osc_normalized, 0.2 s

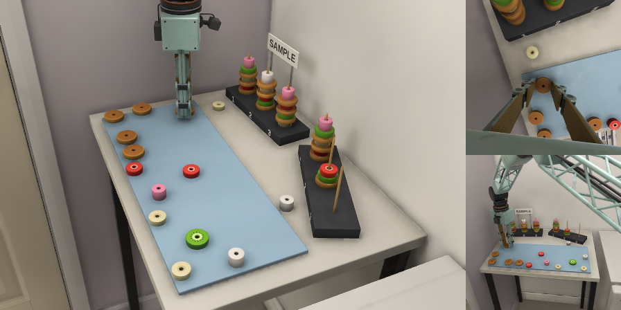R 720 -719 37, 0 0 -100, -92 39 0, 45. Camera -300 -356 659, 73 -36 -58, -42 -91 2

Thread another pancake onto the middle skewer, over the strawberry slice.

[-0.010, -0.007, 0.069, 0.000, 0.000, 0.000, 0.49]
